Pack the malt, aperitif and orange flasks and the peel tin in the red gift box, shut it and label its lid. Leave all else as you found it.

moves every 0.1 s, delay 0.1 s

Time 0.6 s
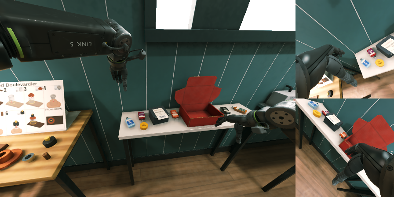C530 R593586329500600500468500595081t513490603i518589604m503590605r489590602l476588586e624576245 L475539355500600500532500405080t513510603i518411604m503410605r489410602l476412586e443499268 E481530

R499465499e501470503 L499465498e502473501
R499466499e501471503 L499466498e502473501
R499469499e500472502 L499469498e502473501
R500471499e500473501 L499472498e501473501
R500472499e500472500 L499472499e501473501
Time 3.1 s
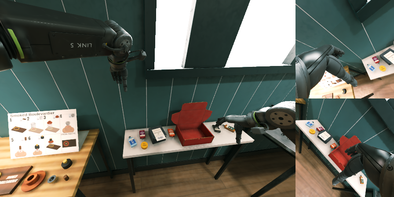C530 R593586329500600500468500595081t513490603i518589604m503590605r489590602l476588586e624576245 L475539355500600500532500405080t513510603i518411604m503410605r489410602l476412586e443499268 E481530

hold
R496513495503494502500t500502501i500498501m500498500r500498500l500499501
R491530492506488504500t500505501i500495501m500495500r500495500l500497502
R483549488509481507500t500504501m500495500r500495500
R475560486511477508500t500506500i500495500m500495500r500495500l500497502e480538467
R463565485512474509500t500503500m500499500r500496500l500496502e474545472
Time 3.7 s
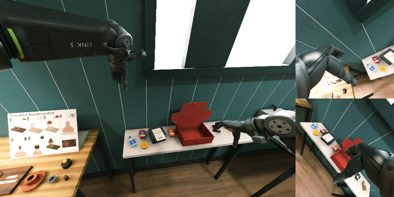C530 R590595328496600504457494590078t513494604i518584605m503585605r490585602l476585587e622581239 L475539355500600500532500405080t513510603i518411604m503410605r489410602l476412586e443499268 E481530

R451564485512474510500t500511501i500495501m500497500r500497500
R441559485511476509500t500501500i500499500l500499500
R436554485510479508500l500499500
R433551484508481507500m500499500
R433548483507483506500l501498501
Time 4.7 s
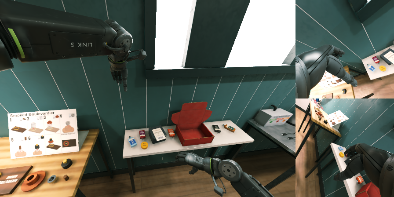C530 R547637317470593519422464551070t513498604i518580605m503581605r490581602l477580590e605605230 L476539355500600500532500405080t513510603i518411604m503410605r489410602l476412586e443499268 E481530

Rl500501500
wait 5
R499499498
hold
hold
hold
hold
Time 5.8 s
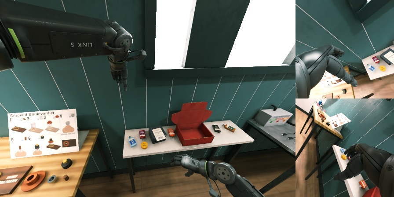C530 R544640316469593520421463548070t513498604i518580605m503581605r490581602l477581590e604607230 L476539355500600500532500405080t513510603i518411604m503410605r489410602l476412586e443499268 E481530

L501501498500500499500
L505506498498501495500
L512514497496501490500
L520522496494501484500
L529529494491501479500
L537534492488501472500
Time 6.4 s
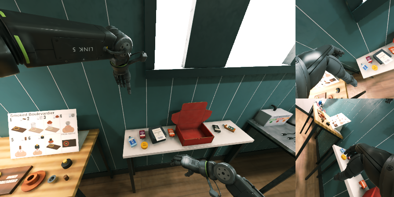C530 R544640316469593520421463548070t513498604i518580605m503581605r490581602l477581590e604607230 L481544355512599495531491405080t513510603i518411604m503410605r489410602l476412586e442501270 E481530

L545536489484500466500
L550534485481499460500
L554529482477496454500
L555521480473494449500
L553512479468491445500
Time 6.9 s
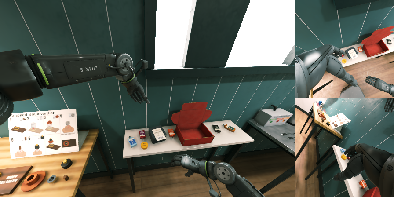C530 R544640316469593520421463548070t513498604i518580605m503581605r490581602l477581590e604607230 L505558348565570470515450415080t513510603i518411604m503410605r489410602l476412586e433517281 E481530

L548501479463490443500
L538491482460488441500
L525481486456487440500
L508474494453486439500
L488472503450485439500
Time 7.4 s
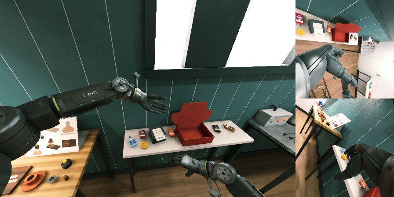C530 R544640316469593520421463548070t513498604i518580605m503581605r490581602l477581590e604607229 L521553342594489468473418450080t513510603i518411604m503410605r489410602l476412586e425539286 E481530

L465476514447485439500
L443486524444484439500
L423502532441484440500
L406522534440485441500
L393544531440486442500
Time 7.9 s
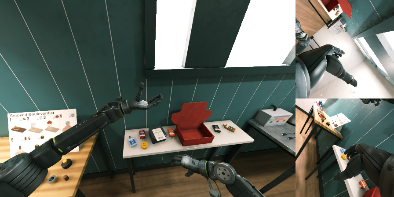C530 R544640316469593520421463548070t513498604i518580605m503581605r490581602l477581590e604607229 L502544352550418528415447495080t513510603i518411604m503410605r489410602l476412586e415575281 E481530

L386566523440486443500
L384585510442487444500
L386599494444488445500
L392608477447489447500
L402611460450490450500
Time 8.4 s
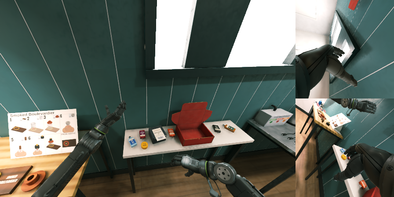C530 R544640316469593520421463548070t513498604i518580605m503581605r490581602l477581590e604607230 L454575361483460590403522491080t513510603i518411604m503410605r489410602l476412586e411608255 E481530

L413609445454490453500
L426602432457491455500
R500499499 L438591422460492458500e505511410
L450579416464493461500
L462565414467494465500e507494419
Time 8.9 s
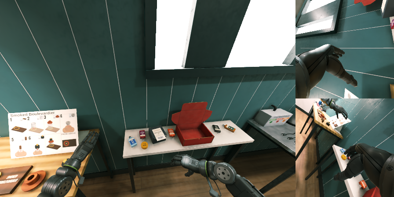C530 R544640317469593520421463548070t513498604i518580605m503581605r490581602l477581590e604607230 L421620337471538588435559453080t513510603i518411604m503410605r489410602l476412586e410620218 E481530

L472551415470495468500e507486426
L480538418472496473500e506481432
L488525422475498478500e504476439
L494515429478500482500e501473447
L500508436480502485500e500472454
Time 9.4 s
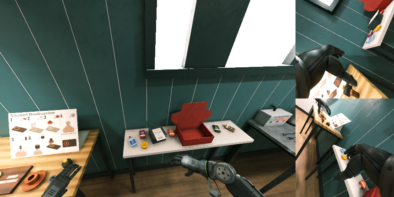C530 R544640317469593520421463548070t513498604i518580605m503581605r490581602l477581590e604607230 L412640303491578563463556426080t513510603i518411604m503410605r489410602l476412586e411614188 E481530

L503502444482503487500e498472462
L506499452484504490500e498473468
L507497459487504491500
L508496466489504493500
L507496473491504494500
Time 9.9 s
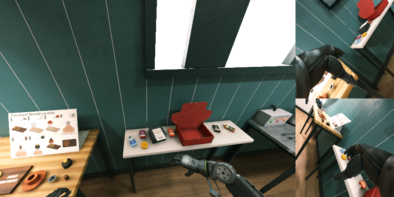C530 R544640317469593520421463548070t513498604i518580605m503581605r490581602l477581590e604607231 L414641281507590543467543416080t513510603i518411604m503410605r489410602l476412586e410603172 E481530

L506496480493503496500
L504497487495502497500
L503498493
hold
hold
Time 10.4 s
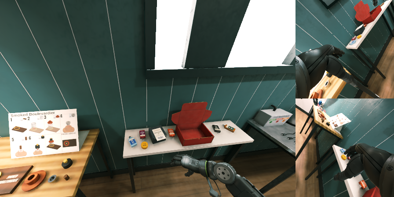C530 R544640317469593520421463548070t513498604i518580605m503581605r490581602l477581590e604607231 L416640274513593535467538414080t513510603i518411604m503410605r489410602l476412586e409597167 E481530

hold
hold
B502494498
B506485495
B510475491
L504499503 B513467488
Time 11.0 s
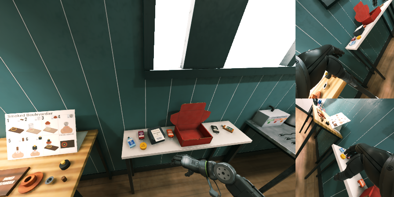C529 R545639317469593520421463548070t513498604i518580605m503581605r490581602l477581590e606607232 L417640274514592536467538414080t513510603i518411604m503410605r489410602l476412586e411597168 E481530

B515458485
B518451483
B520445481
B522441480
B523438478
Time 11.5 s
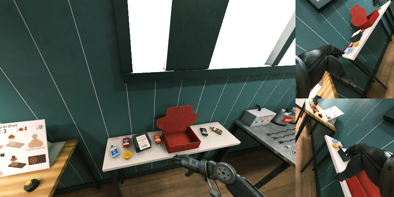C530 R544640317469593520421463548070t513498604i518580605m503581605r490581602l477581590e602607229 L416640274513593535467538414080t513510603i518411604m503410605r489410602l476412586e408597164 E481530

B523436478
B523436478
B523438478
B522442479
B520447481
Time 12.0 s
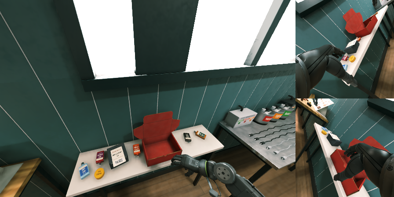C530 R544640317468593520421463548070t513498604i518580605m503581605r490581602l477581590e601607229 L416640274513593535466537414080t513510603i518411604m503410605r489410602l476412586e407597163 E481530

B517453484
B515460486
B512468489
B509477492
R498499498500500500500 B505487495
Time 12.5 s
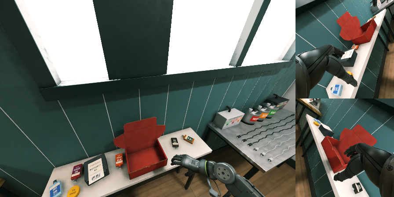C530 R543640316468593520421463548070t513498604i518580605m503581605r490581602l477581590e602607229 L415640273513593535466537414080t513510603i518411604m503410605r489410602l476412586e408597165 E481530

hold
hold
hold
hold
hold
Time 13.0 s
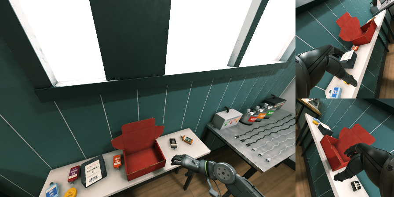C530 R544639317469593520421463548070t513498604i518580605m503581605r490581602l477581590e605607231 L416640274513593535467538414080t513510603i518411604m503410605r489410602l476412586e410597167 E481530

E500501
E509514
E527541
E546569
E556584
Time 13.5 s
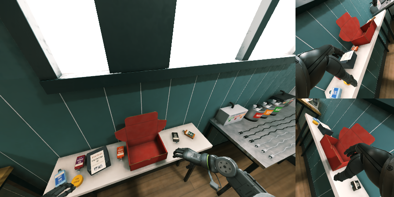C535 R549638315470593522424463553070t513498604i518580605m503581605r490581602l477581590e604605225 L419638280515593534461538416080t513510603i518411604m503410605r489410602l476412586e406595174 E484535

E551576
E533550
hold
hold
hold
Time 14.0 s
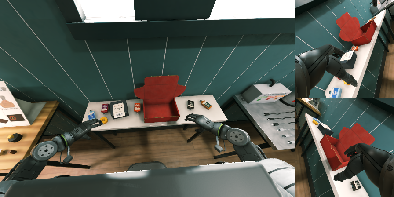C553 R566632308475593527436463568070t513498604i518580605m503581605r490581602l477581590e601599209 L431633300522593530445538426080t513510603i518411604m503410605r489410602l476412586e396590199 E496553

hold
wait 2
R487501506500497498500t500503500i500497500m500497500r500497500l500499501 L497505512501505503500t500497501i500503501m500503500r500503500l500502501
R473502513501493495500t500508501i500496501m500498500 L494511526501510506500t500492501i500509501m500509500r500509500l500506503
R456504522501489493500t500502500i500498500m500498500r500498500 L490517543502517509500t500494501i500506501m500501500r500506500l500504502
R444505528501486491500t500507500i500496500m500498500r500499500e498525554 L487522555503521512500t500487502i500506501m500504500r500506500l500505502
